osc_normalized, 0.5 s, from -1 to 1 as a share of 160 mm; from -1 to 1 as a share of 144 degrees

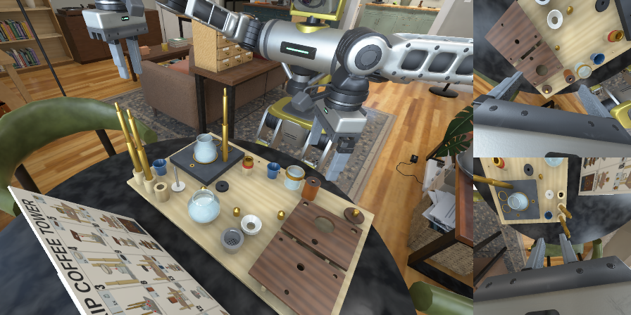R 541 -210 1117, 0 0 -100, 98 21 0, 29. L 385 231 1005, 0 0 -100, -76 -65 0, 110. Base. Camera 792 312 1296, -61 -47 -64, -64 77 4

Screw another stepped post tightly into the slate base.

[0.236, -0.134, -0.163, 0.001, 0.001, 0.315, 0.47, 0.000, 0.000, 0.000, 0.000, 0.000, 0.000, -1.00, 0.000, 0.000, 0.000]
